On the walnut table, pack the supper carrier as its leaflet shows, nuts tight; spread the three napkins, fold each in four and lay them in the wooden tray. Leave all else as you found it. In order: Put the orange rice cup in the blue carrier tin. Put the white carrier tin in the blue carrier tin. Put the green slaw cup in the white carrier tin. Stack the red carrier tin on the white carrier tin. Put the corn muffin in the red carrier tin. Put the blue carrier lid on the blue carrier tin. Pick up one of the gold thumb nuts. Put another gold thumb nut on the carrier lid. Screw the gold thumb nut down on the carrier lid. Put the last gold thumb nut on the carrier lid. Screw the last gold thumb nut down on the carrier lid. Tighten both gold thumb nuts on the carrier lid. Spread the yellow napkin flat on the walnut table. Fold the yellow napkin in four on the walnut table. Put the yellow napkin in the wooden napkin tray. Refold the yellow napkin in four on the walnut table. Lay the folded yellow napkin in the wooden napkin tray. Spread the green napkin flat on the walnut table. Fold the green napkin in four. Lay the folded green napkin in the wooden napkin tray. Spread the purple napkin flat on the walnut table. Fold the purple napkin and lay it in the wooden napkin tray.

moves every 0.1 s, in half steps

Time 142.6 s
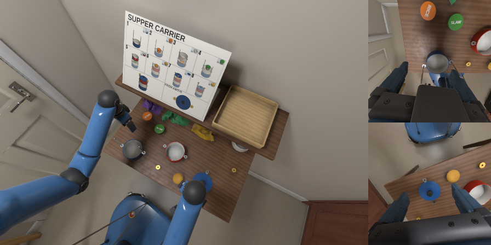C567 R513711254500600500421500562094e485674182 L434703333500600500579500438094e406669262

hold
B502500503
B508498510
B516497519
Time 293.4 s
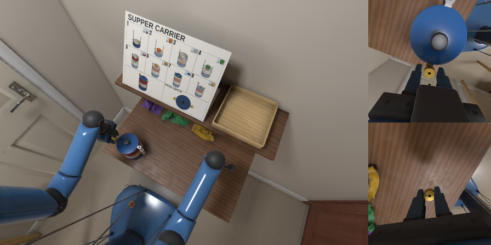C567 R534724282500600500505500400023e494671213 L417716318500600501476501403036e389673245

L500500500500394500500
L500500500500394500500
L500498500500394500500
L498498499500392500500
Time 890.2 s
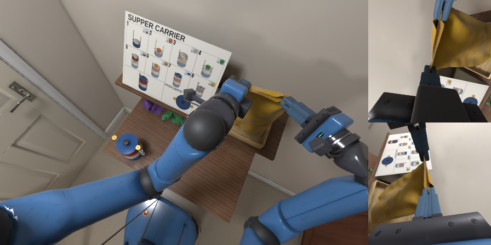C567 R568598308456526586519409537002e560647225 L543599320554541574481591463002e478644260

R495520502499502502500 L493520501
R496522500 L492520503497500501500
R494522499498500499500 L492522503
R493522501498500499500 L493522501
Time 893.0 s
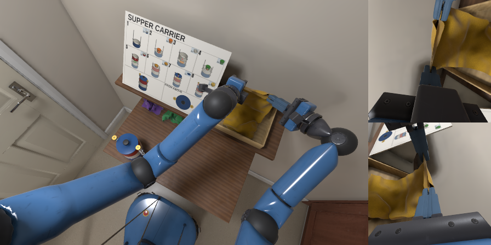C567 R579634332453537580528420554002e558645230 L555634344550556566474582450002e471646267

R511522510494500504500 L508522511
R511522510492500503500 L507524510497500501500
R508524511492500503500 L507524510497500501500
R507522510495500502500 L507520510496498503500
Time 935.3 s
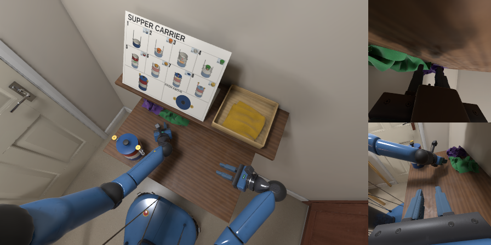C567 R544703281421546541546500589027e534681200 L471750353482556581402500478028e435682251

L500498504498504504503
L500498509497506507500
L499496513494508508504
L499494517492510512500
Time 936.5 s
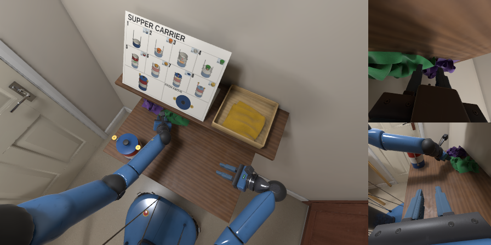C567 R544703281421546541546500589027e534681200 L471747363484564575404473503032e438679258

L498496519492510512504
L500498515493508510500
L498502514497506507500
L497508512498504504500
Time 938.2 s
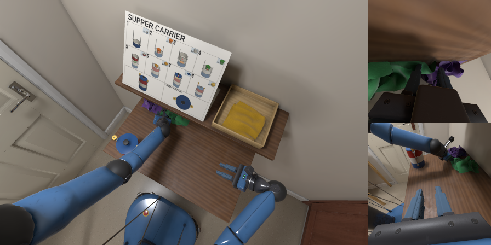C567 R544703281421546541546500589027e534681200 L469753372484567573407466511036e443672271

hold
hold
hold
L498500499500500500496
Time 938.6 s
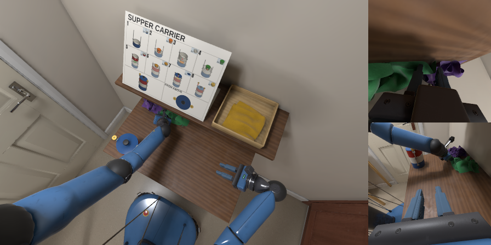C567 R544703281421546541546500589027e534681200 L469753372484567572407465511030e443672271

hold
L500500500500500500494
hold
L500498500500500500494
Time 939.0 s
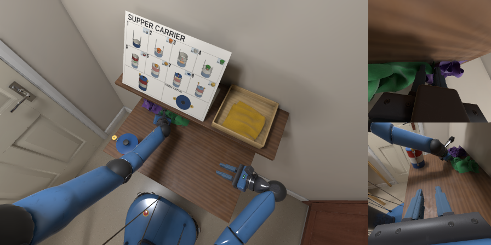C567 R544703281421546541546500589027e534681200 L469753372484567572407465511020e443672271

hold
hold
hold
L500500500500500500495
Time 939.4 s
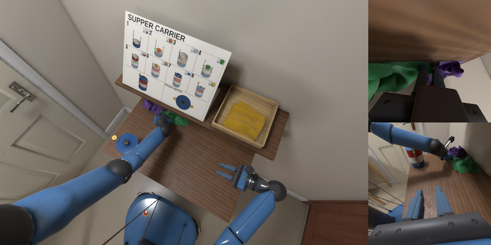C567 R544703281421546541546500589027e534681200 L469753372484567572407465511009e443672271

hold
L500500500501500498497
hold
L501498498500500500506
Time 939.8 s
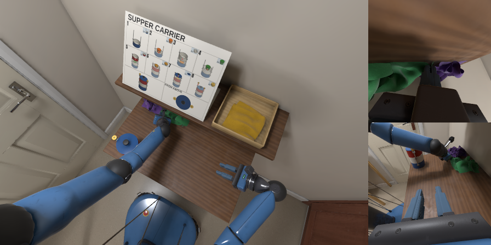C567 R544703281421546541546500589027e534681200 L469753372484567573407466511002e443672271

L501498498
L500500500500500500497
L500500500500500500497
hold
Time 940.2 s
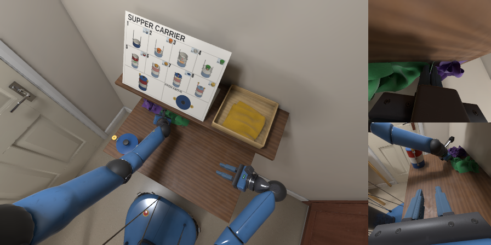C567 R544703281421546541546500589027e534681200 L469753372484567572407466511006e443672271

hold
hold
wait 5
L498498499
L499496497
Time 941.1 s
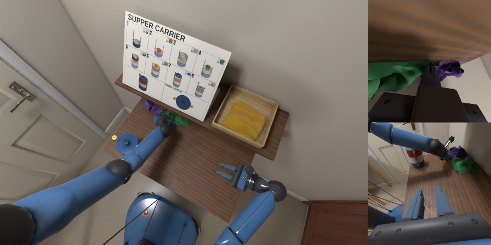C567 R544703281421546541546500589027e534681200 L469753372484567572407466511002e443672271

L501494494501498498500
L502490490502498496500
L503488488504496497500
L504486486504496497500
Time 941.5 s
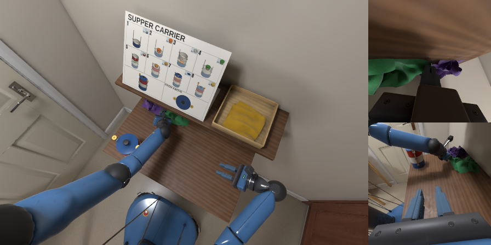C567 R544703281421546541546500589027e534681200 L470751369484566573406467509002e442674268

L504484486504496495500
L503484484504496495500
L504484482503494493500
L508484479503492488500
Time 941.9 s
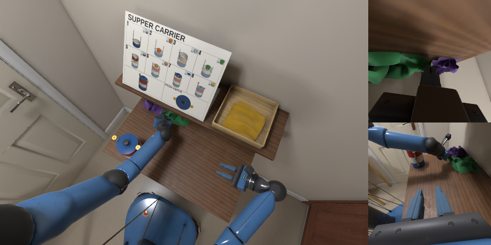C567 R544703281421546541546500589027e534681200 L471748366484565574404472504002e439677262

L510484474504492486500
L510484469505492485500
L511482468506490483500
L513480467505488480500
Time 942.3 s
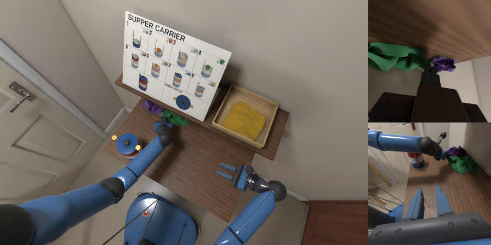C567 R544703281421546541546500589027e534681200 L473744359487564576401484497002e436680255

L513482467506488478500
L512482466506488478500
L514482465505490480500
L513480467505490480500
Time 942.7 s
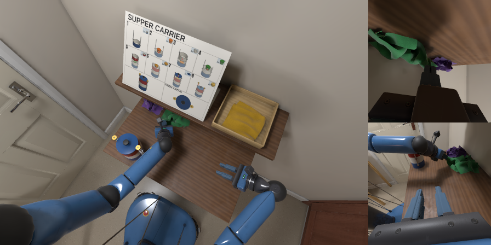C567 R544703281421546541546500589027e534681200 L476740352490563577401499489002e432683248

L514478465503490479500
L513476462501488478500
L515474463499488478500
L514472465496490480500
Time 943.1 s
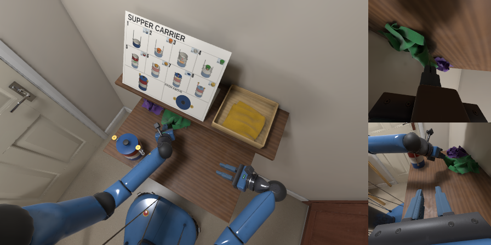C567 R544703281421546541546500589027e534681200 L479735344494563577403515480002e429684242

L510482478497494488500
hold
hold
hold
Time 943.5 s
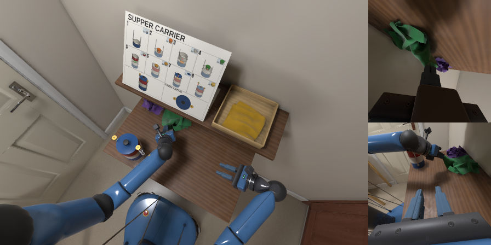C567 R544703281421546541546500589027e534681200 L481733341496565576405520477002e428684240

hold
hold
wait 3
L508484482498496490500
L516470466494492480500
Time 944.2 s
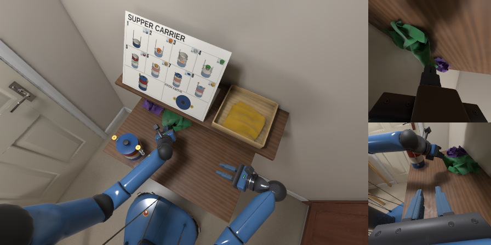C567 R544703281421546541546500589027e534681200 L481731340497565576406523476002e427684239

L518464457493490477500
L517464459495490478500
L519466460493490477500
L520464463493490477500
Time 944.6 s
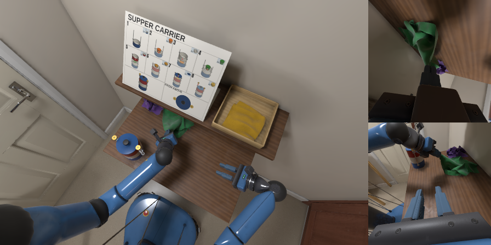C567 R544703281421546541546500589027e534681200 L485724331503569572413538468002e424685235

L517464464495490478500
L517462464495490478500
L515458467494490480500
L514454471495492482500
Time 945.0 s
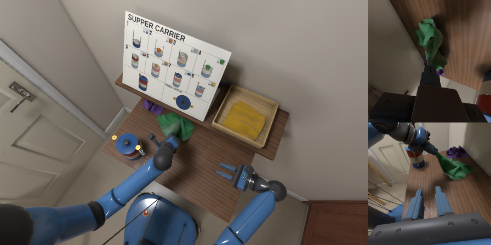C567 R544703281421546541546500589027e534681200 L489715323509571570423550460002e422685233

L513452473495494482500
L514450475497494483500
L512448479496494485500
L512446479496494485500
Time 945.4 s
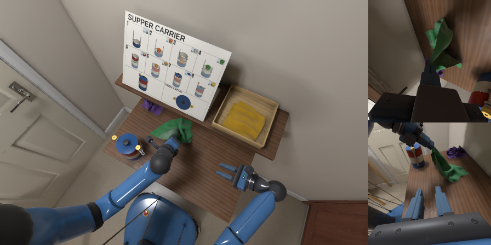C567 R544703281421546541546500589027e534681200 L492705318514571569431557455002e421685233

L512446479496494485500
L510446478496494485500
L510446478496494485500
L512446479496494485500
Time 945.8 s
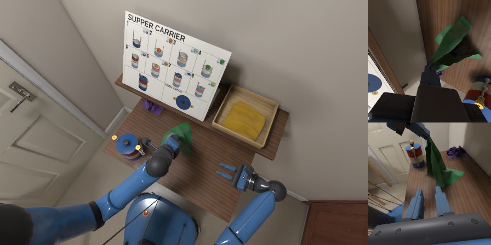C567 R544703281421546541546500589027e534681200 L494693313520571567440563451002e423685234

L510448483498494486500
L509448485499494484500
L508448488500496485500
L506446492502496486500
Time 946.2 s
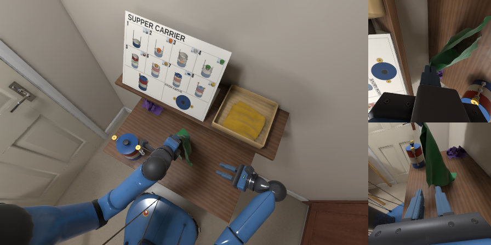C567 R544703281421546541546500589027e534681200 L496682309525570567450569447002e425685235

L505448494502496486500
L505448494502496486500
L504448495503496484500
L504448495503496484500
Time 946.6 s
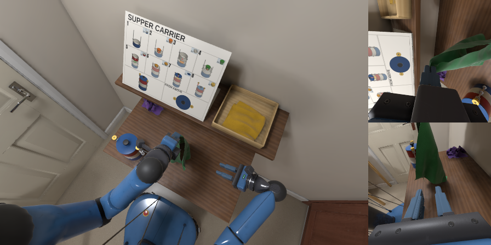C567 R544703281421546541546500589027e534681200 L498669308532565570461576447002e429685237

L504450495504498486500
L504452495504498486500
L504458495503496488500
L504466497502498490500
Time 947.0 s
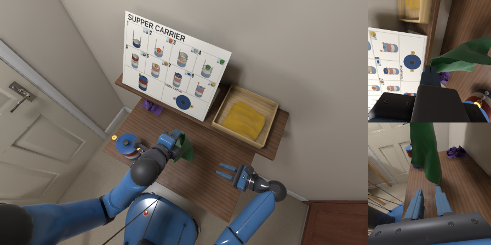C567 R544703281421546541546500589027e534681200 L498659307536560572470580449002e432684239

L501476498501498494500
L500486500500498496500
L500492500
hold
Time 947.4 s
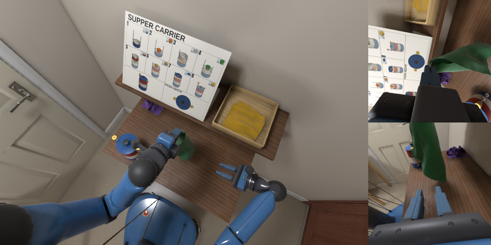C567 R544703281421546541546500589027e534681200 L499655307538558572474582448002e434684240

hold
hold
hold
hold
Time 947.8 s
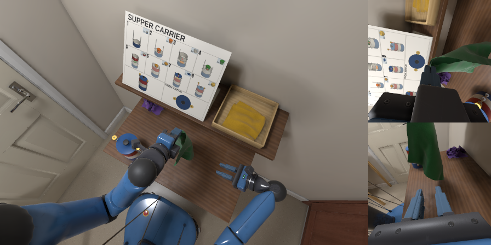C567 R544703281421546541546500589027e534681200 L499655307538558572474582449002e434684240

hold
hold
hold
hold
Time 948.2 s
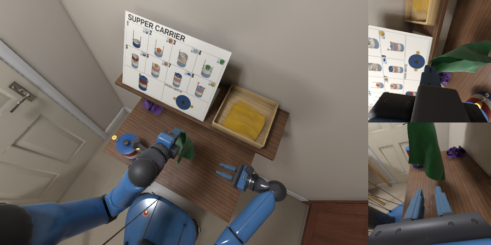C567 R544703281421546541546500589027e534681200 L499655307538558572474582449002e434684240

hold
hold
hold
hold
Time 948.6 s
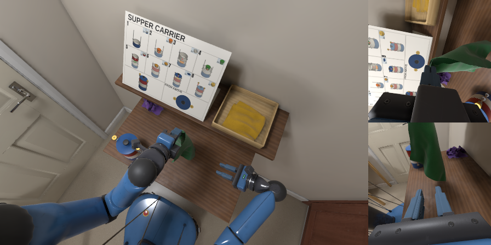C567 R544703281421546541546500589027e534681200 L499655307538558572474582449002e434684240

hold
hold
hold
hold
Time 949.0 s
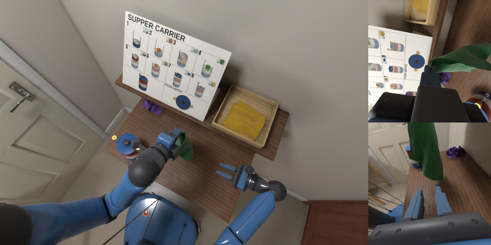C567 R544703281421546541546500589027e534681200 L499655307538558572474582449002e434684240

hold
hold
hold
hold
